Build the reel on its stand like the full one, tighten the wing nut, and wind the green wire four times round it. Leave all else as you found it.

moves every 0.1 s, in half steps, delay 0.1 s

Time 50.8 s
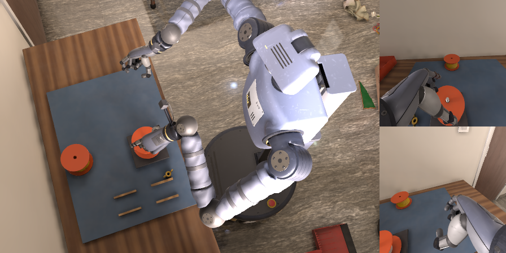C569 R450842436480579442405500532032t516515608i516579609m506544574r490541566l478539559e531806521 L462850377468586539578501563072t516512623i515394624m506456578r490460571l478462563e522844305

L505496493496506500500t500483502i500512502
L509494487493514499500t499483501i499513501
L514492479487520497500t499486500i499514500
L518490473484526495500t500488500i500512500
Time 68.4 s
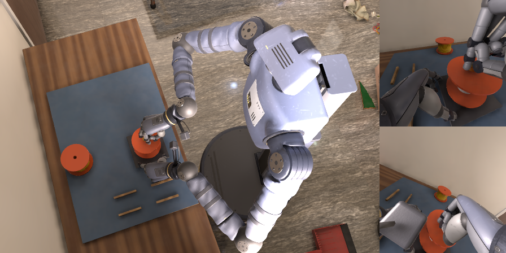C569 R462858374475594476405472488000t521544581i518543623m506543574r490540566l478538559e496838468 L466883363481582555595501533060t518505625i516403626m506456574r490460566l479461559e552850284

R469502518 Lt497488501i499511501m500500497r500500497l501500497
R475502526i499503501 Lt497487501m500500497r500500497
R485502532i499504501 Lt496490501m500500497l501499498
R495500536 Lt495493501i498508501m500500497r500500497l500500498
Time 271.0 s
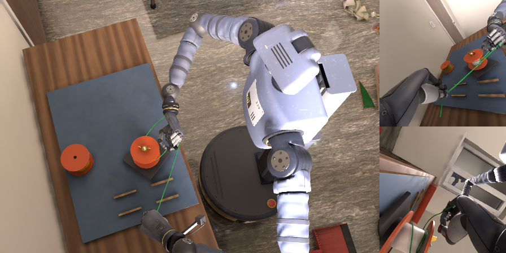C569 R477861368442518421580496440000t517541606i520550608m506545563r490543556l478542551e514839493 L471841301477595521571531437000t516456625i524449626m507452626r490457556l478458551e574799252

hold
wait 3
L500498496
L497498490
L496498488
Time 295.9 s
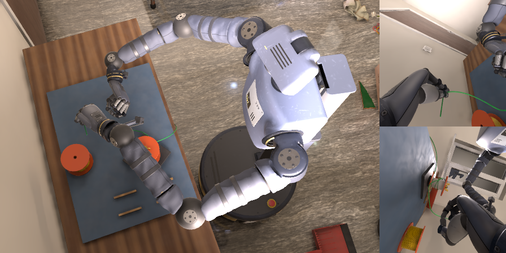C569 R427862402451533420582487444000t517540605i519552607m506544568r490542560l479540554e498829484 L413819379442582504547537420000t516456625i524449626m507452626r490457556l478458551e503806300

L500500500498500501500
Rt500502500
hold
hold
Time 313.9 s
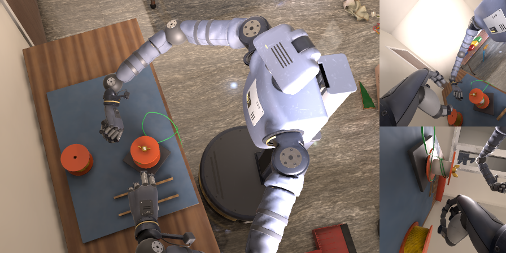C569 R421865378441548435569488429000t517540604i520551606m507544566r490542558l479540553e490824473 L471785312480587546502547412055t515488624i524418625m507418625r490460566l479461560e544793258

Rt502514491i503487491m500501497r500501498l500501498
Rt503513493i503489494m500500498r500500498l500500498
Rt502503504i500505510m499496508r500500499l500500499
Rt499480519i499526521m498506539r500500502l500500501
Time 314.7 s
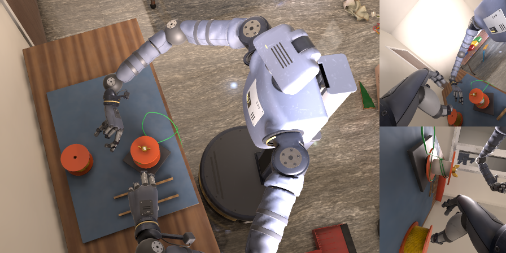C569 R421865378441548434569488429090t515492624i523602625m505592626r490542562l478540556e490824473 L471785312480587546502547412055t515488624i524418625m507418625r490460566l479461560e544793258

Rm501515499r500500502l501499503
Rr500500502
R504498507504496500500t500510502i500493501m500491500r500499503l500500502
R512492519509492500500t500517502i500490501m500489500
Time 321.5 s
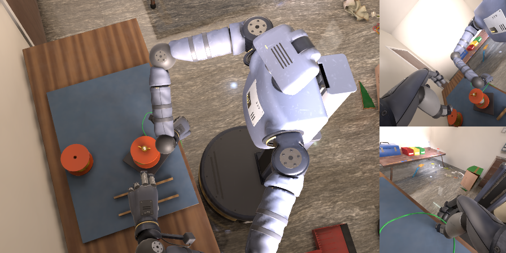C569 R486886403474590535580500560012t516532625i524558626m506559625r490540566l479539560e479805434 L471785312480587546502547412055t515488624i524418625m507418625r490460566l479461560e544793258

Rt499506500i500494500m500495500
Rt499506500i500494500m500495500
Rt499507499i500494499m500495500
Rt499507499i500494498m500495500
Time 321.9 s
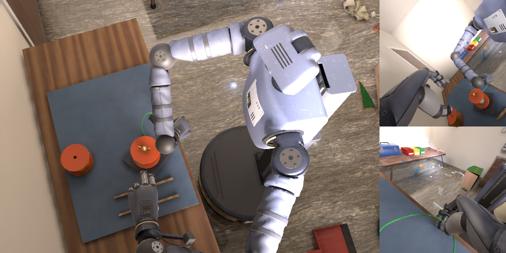C569 R486886403474590535580500560000t516537625i524551626m506553625r490540566l479539560e479805434 L471785312480587546502547412055t515488624i524418625m507418625r490460566l479461560e544793258

Rt499507500m500495500
Rm500495499
Rt499508499m500495499
Rt500509497i498498500m500495498
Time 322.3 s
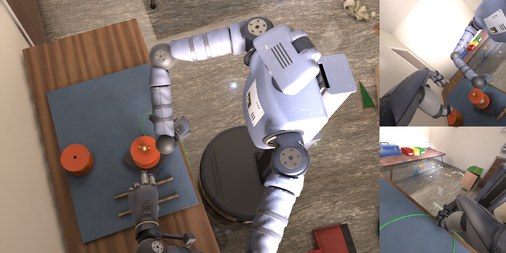C569 R487886403474590535580500560000t516538626i525550625m506551627r490540566l479539560e479805434 L471784312480587546502547412055t515488624i524418625m507418625r490460566l479461560e544793258

Rt500518493i497494498m499491495r500500497l500500498
Rt501526489i496489496m499488493
R501502502t502527489m498488493r500500497l501500497
Rr500500497l501501497
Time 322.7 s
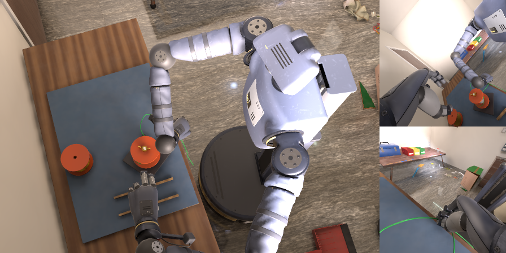C569 R487886403474590535580500560000t516541625i524549625m508549625r490540564l479539558e479805434 L471785312480587546502547412055t515488624i524418625m507418625r490460566l479461560e544793258

Rt501518493i497492497m497492496r500500497
Rt501514495i498494497m497494497r500500497l500500498
Rt500513496i498494498r500500497l500500498
Rt501513496l500500498
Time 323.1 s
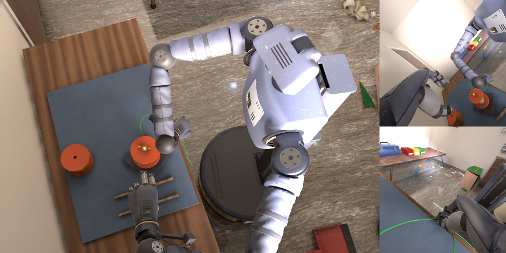C569 R487886403474590535580500560000t515541625i524549625m506549625r490540560l479540555e479805434 L471784312480587546502547412055t515488624i524418625m507418625r490460566l479461560e544793258

Rr500501497l500501498
Ri498495498l500501498
Rl500501498
Rr499501499
Rr499501499l500501499
hold
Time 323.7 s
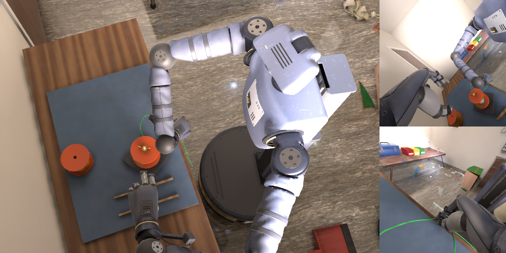C569 R487886403474590535580500560000t515541625i524549625m506549625r490541557l478541551e479805434 L471784312480587546502547412055t515488624i524418625m507418625r490460566l479461560e544793258

R488488521496502500500r500501499
R469468555490504498500r500502499
R453456577482506495500t501514495i498494498
R449452581477508494500i498495498
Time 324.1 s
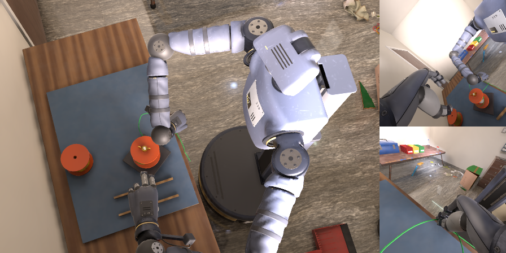C569 R481880412476593529582503558000t515541625i524549625m506549625r490543556l478542551e477798449 L471785312480587546502547412055t515488624i524418625m507418625r490460566l479461560e544793258

R449454577472510494500
R450456570470512493500t501513496
R451460558470514493500
R453466545470514493500
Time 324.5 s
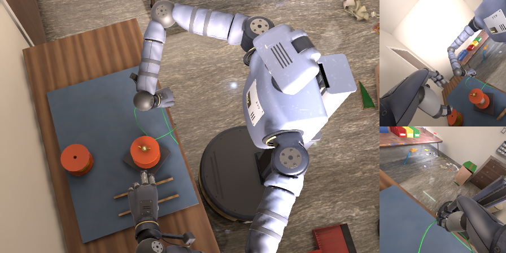C569 R470871427482598509587511548000t515541625i523549625m506549625r490543556l478542551e482790474 L471784312480587546502547412055t515488624i524418625m507418625r490460566l479461560e544793258

R453472532468516494500
R455478518469516495500
R460482509469516495500
R464484504469516495500
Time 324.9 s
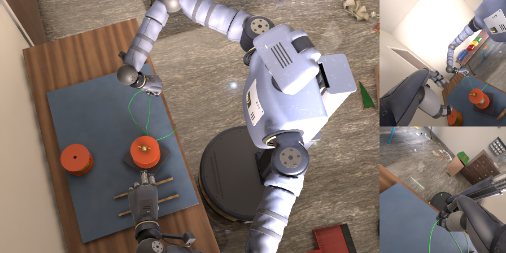C569 R460865431486598486592518534000t515541625i523549625m506549625r490543556l478542551e487790486 L471784313480587546502547412055t515488624i524418625m507418625r490460566l479461560e544793258

R469486504469516495500
R473488504469516495500
R475488503469516495500
R476490501469516495500e515508522
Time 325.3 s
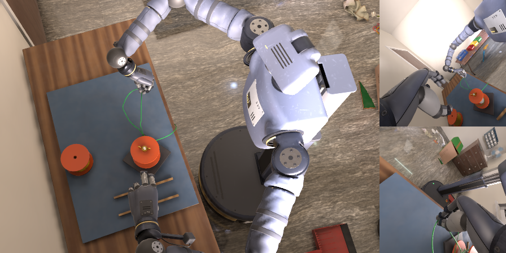C569 R454862431487593465596520518000t515541625i523549625m506549626r490543556l478542551e491792492 L471784313480587546502547412055t515488624i524418625m507418625r490460566l479461560e544793258

R476490501469516495500e513506518
R476488501469518495500e513514518
R475490499469518495500m500494497e515518517
R475490499469518495500
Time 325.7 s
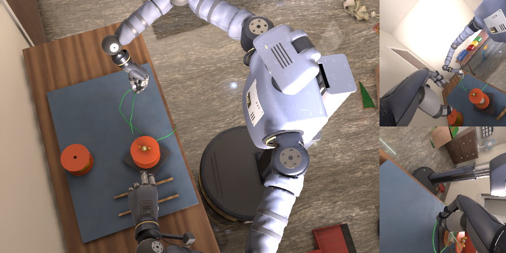C569 R448859430484582445598519500000t515541625i523549625m506549625r490543556l478542551e494795496 L471785312480587546502547412055t515488624i524418625m507418625r490460566l479461560e544794258

R472490498469520495500
R471490496471520496500
R472488494471520496500
R471488492471520496500
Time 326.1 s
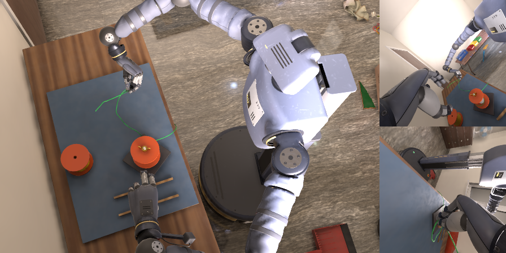C569 R442856429477568431597514481000t515541625i523549625m506549626r490543556l478542551e496799497 L471784313480587546502547412055t515488624i524418625m507418625r490460566l479461560e544793258

R471490492471520496500
R473492491471520495500
R472494489471522495500
R471494487471524496500
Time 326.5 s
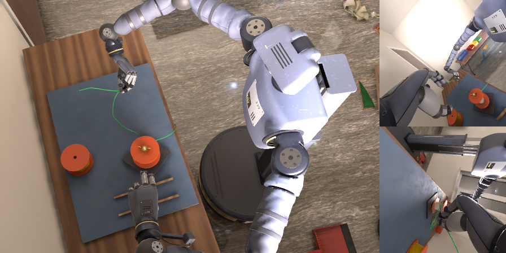C569 R435854426468553422593504464000t515541625i523549625m506549626r490543556l478542551e497805497 L471784313480587546502547412055t515488624i524418625m507418625r490460566l479461560e544793258

R472494485471524496500
R470496484473524495500
R461498475478524495500
R451500464482524495500
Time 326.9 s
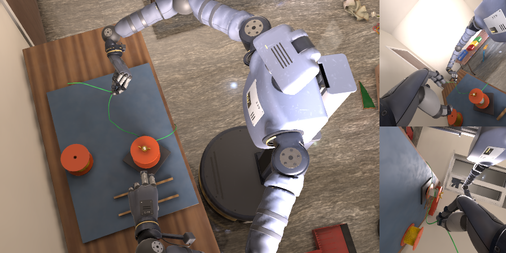C569 R427852422455539420585492448000t514541625i523549625m506549626r490543556l478542551e497811496 L471784313480587546502547412055t515488624i524418625m507418625r490460566l479461560e544793258

R445502447490522494500
R440504429503520492500
R445506416510518493500t502516495i498494498m499493497
R456510410512516492500t502518493i498493497m499492496
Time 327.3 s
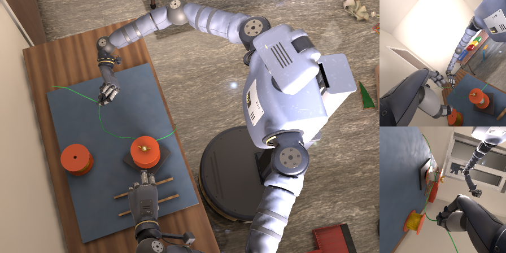C569 R414853408445541427576487436000t514541625i523549625m506549626r490543556l478542551e491813484 L471785313480587546502547412055t515488624i524418625m507418625r490460566l479461560e544793258

R473508433510512493500t502520492i498492496m499491495
R489502470t503521492i497490496m499490495
Rt503523491i497489496m498489494
Rt501516494i498492497m498492496
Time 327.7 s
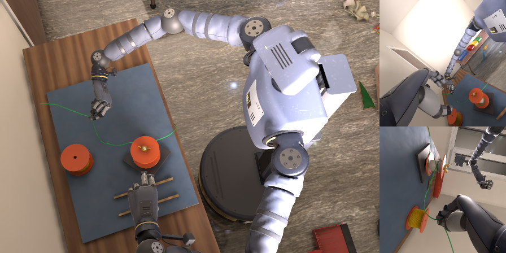C569 R410855399443545432572487431000t515542625i523549625m508549626r490543556l478542551e487813478 L471785312480587546502547412055t515488624i524418625m507418625r490460566l479461560e544793258

Rt501512496i499494498m497494497
hold
hold
Rt501512496m500494497
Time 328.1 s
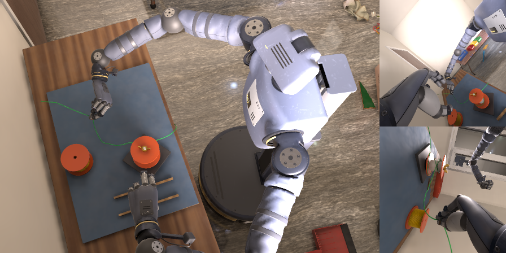C569 R410855399443545432572488431000t515543625i525549625m506548626r490543556l478542551e487813478 L471785312480587546502547412055t515488624i524418625m507418625r490460566l479461560e544793258

hold
hold
R489504456506506495500e483488470
R481508411511512490500
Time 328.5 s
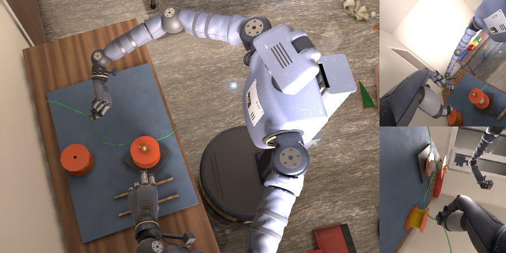C569 R409855396442547434570487430000t515543625i525549625m507548626r490543556l478542551e486812476 L471784313480587546502547412055t515488624i524418625m507418625r490460566l479461560e544793258

R482508391513512489500t501513496
R489510392513512491500t501515494i497493497m499493496
R500506393513510491500t501518493i497492496m499492495
R511504396513508489500t501520492i496491496m498491494
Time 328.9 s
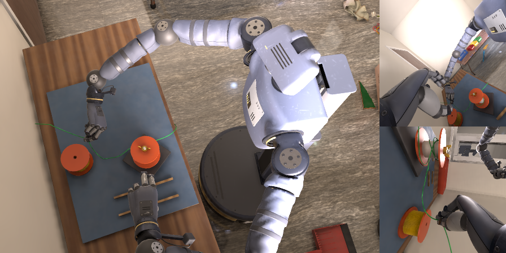C569 R407858372441558444563489423000t516543625i524549625m507549626r490543556l478542551e480809459 L471785312480587546502547412055t515488624i524418625m507418625r490460566l479461560e544793258

R518504397513506489500t502521491i496490496m498490494
R523502397513502489500t502523491i496489496m498488494
R532500397513498489500t502521492m500490495
R541500402514498488500t502519493i497491496m499491495
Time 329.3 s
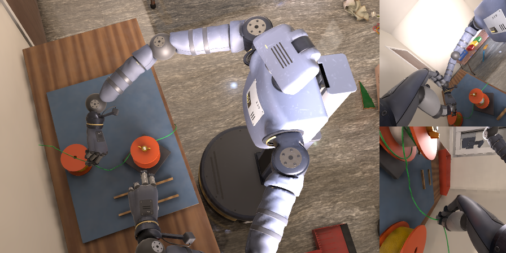C569 R412859350446568451561492421000t515544625i524549625m506548626r490543556l478542551e478805440 L471785312480587546502547412055t515488624i524418625m507418625r490460566l479461560e544793258

R551498410513494491500t501512496i498494498m500494497
R558498415512492492500t501511496
R561498416508490494500
R561500416507486496500e523510433
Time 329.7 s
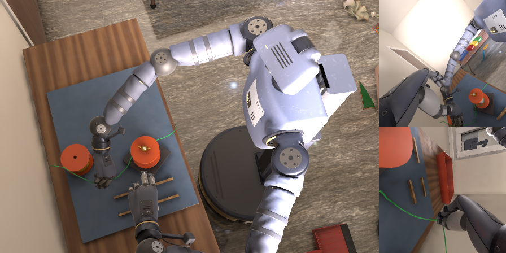C569 R424859330453575454565494424000t516544625i525549625m506547625r490543556l478542551e480802424 L471784313480587546502547412055t515488624i524418625m507418625r490460566l479461560e544793258

R567500420504484500500e522520445
R574502428501486502500
R581498438499484503500
R588500448499482503500e508508489
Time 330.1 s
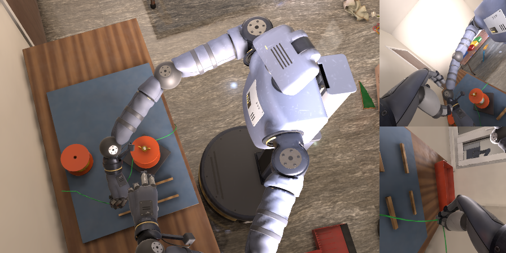C569 R440859313458576451574497432000t516544625i525549625m506547625r490543556l478542551e484804415 L471785312480587546502547412055t515488624i524418625m507418625r490460566l479461560e544793258

R593496458497482504500e501508506
R596498468496482504500e496508515
R598496481494480505500e494508523
R603496491494480505500e494516528
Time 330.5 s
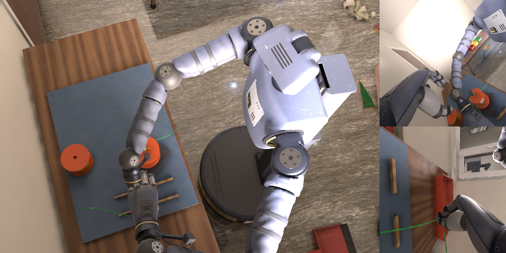C569 R462858305463573443583498444000t516544625i525549625m506547625r490543556l478542551e484806417 L471785312480587546502547412055t515488624i524418625m507418625r490460566l479461560e544793258

R604496507492480506500e492520538
R603496518490480507500t500512496e493526544
R599496529488482508500e493524548
R596494537486482507500
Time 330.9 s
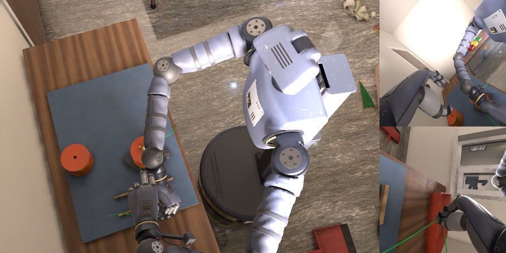C569 R484857308468567433590499456000t516544625i525549625m506547625r490543556l478542551e482810426 L471784312480587546502547412055t515488624i524418625m507418625r490460566l479461560e544793258

R595494547485480505500t500515494i497493497m499494496
R590496556485480505500t500512496i497494498m499495497
R583494564483482506500t500515494i497493497m499494496
R578494571481484507500t501517494i497492497m499493496
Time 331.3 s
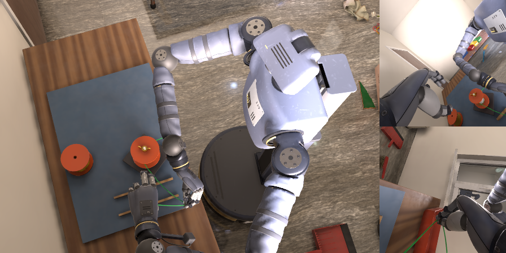C569 R504856319475556421595500469000t516543625i524549625m506547625r490543556l478542551e480812440 L471785312480587546502547412055t515488624i524418625m507418625r490460566l479461560e544793258

R572496578480484505500t501519492i497491496m500492495
R564496584481484503500t502521491i496490496m500491495
R552496591484486504500t502523490i495489495m499490494
R541494596486488503500
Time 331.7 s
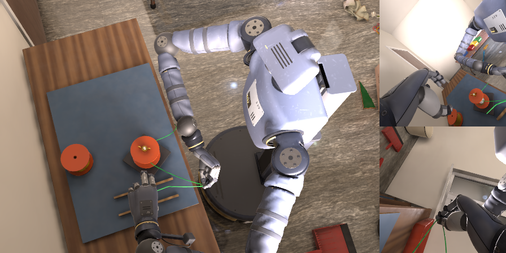C569 R519854338482544412598500480000t515544625i524549625m505547625r490543556l478542551e483818459 L471785312480587546502547412055t515488624i524418625m507418625r490460566l479461560e544793258

R529494599487488502500
R517494603487488500500
R505496605487490500500
R499496597487492500500
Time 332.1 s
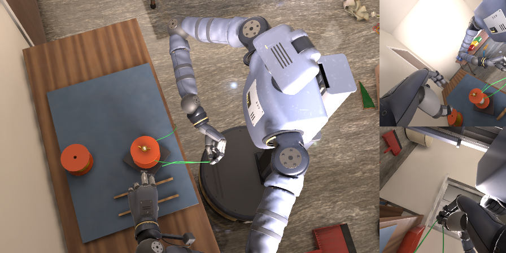C569 R523853360489534407599499488000t516545625i523550626m506547625r490543556l478542551e497827485 L471785312480587546502547412055t515488624i524418625m507418625r490460566l479461560e544793258

R498498559
R498500519497498499500
Rt501519492i498489495m499491495
Rt501513496i499492497m499494497
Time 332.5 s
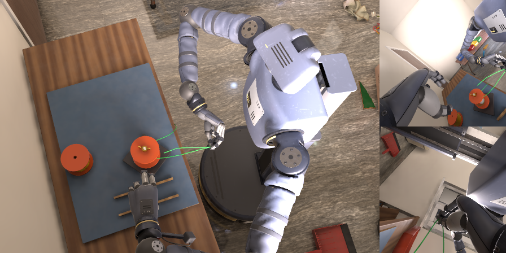C569 R523852368491531405599499490000t516545625i524550626m507547625r490543556l478542551e504828493 L471785312480587546502547412055t515488624i524418625m507418625r490460566l479461560e544793258

Rt500510497i499493498m499495498
hold
R501500502t499510496
R499502503
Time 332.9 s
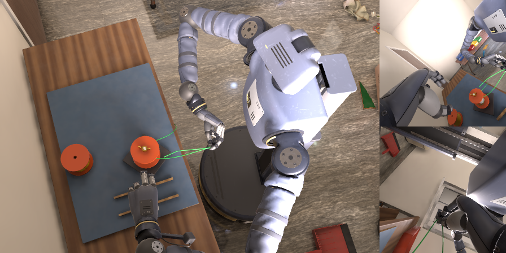C569 R523852368491531405599499490000t517544625i525550626m507547626r490543556l478542551e504828493 L471784313480587546502547412055t515488624i524418625m507418625r490460566l479461560e544793258

hold
R500500500
hold
hold
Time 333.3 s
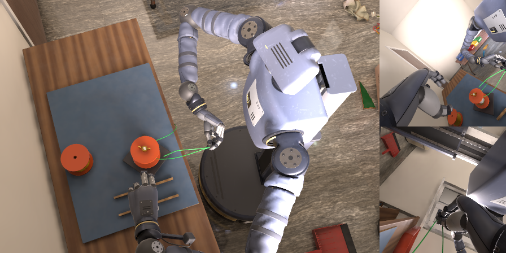C569 R523852368491531405599499490000t517543625i525549625m507547625r490543556l478542551e504828493 L471784313480587546502547412055t515488624i524418625m507418625r490460566l479461560e544793258

hold
hold
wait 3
R491502545496498500500
R482506589489496501500
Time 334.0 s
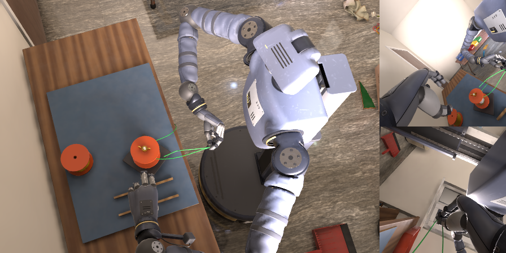C569 R523852369491530405600499490000t517543625i525549625m507547625r490543556l478542551e507827496 L471785312480587546502547412055t515488624i524418625m507418625r490460566l479461560e544793258

R474506605487498500500t499514495i497493497m499494497
R463506601488498499500t500516494i496492497m499493496
R450508592490500498500t500518493i496491496
R442508585491502495500t500521492i496490496m498492495
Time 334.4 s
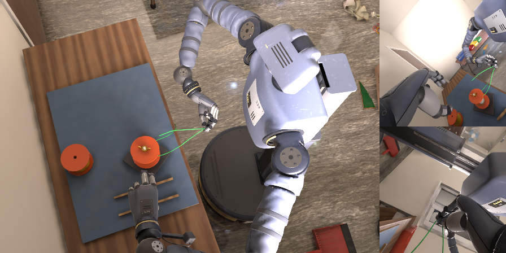C569 R516854391493522403600498492000t517543625i525549625m507547625r490543556l478542551e522821511 L471784313480587546502547412055t515488624i524418625m507418625r490460566l479461560e544793258

R433508580492504497500t500523490i496488495m497491494
R425508575492508497500t500524490i495488495m497490494
R420508569494510496500
R415508558496510497500t500523490
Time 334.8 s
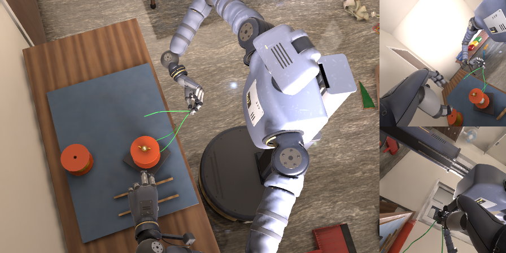C569 R501855409489517402599494488000t517544625i525550626m508548625r490543556l478542551e526817515 L471784313480587546502547412055t515488624i524418625m507418625r490460566l479461560e544793258

R409508547499512498500
R405508538500514496500
R402508528502516495500e473508482
R400510518503518496500t500521491i496488495m497491495e466510477
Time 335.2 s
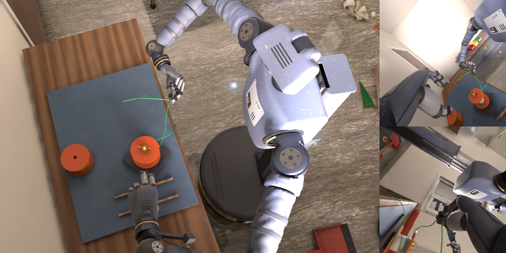C569 R480857419480516403597491479000t517544625i524550626m508547625r490543556l478542551e521819512 L471785312480587546502547412055t515488624i524418625m507418625r490460566l479461560e544793258

R400510505505520497500t500523490i496487495m497490494
R401508493508522494500
R402508482510524493500m499490494
R404508472510524493500
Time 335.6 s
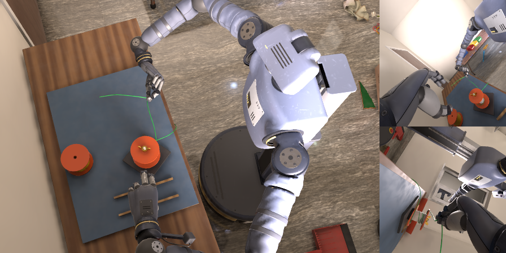C569 R457859420467521408593489464000t517544625i525549625m506547625r490543556l478542551e513822505 L471784313480587546502547412055t515488624i524418625m507418625r490460566l479461560e544793258

R406506459512526492500
R412506448513526491500
R420506437513526491500
R428506426515526490500
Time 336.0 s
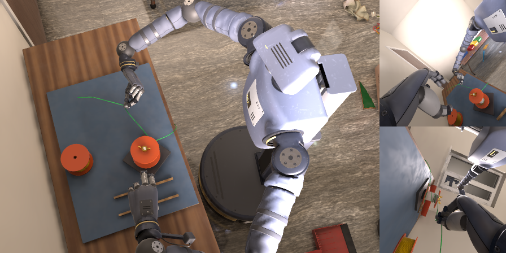C569 R436861410453532418584487447000t517544625i526549625m508547625r490543556l478542551e502824494 L471784313480587546502547412055t515488624i524418625m507418625r490460566l479461560e544793258

R439504417517524489500
R447502410517524489500
R458502402516522488500
R470502399518520487500
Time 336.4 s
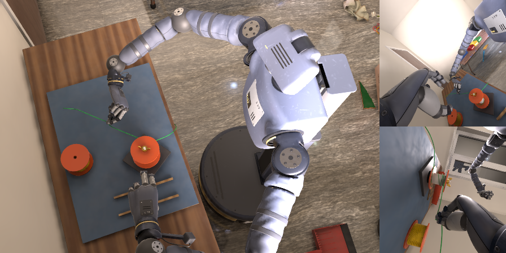C569 R422862392443545432572487431000t517544625i526549625m508547625r490543556l478542551e493822481 L471784312480587546502547412055t515488624i524418625m507418625r490460566l479461560e544793258

R484502396521516483500
R494500402521512483500e456454430
R498498438513508491500
R499500480504504498500
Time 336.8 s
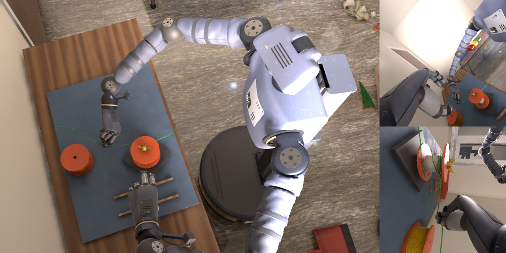C569 R419863370443561445563490423000t517544625i526549625m508547625r490543556l478542551e484814467 L471784312480587546502547412055t515488624i524418625m507418625r490460566l479461560e544793258

R501502502
hold
Rt499516494i495491497m498493496
Rt499511496i496494497m498495497
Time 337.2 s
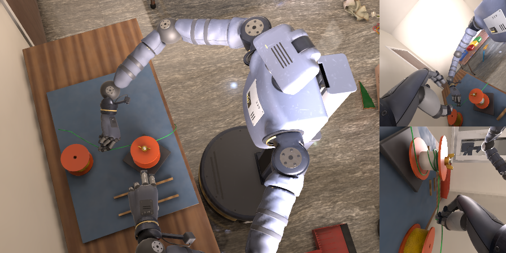C569 R419863370442561446562490422000t517544625i526549625m508547625r490543556l478542551e484815468 L471784313480587546502547412055t515488624i524418625m507418625r490460566l479461560e544793258

hold
Rt499512496i497492497
Rt499514495i497490497m499493497
Rt500516494i496489496m499492496
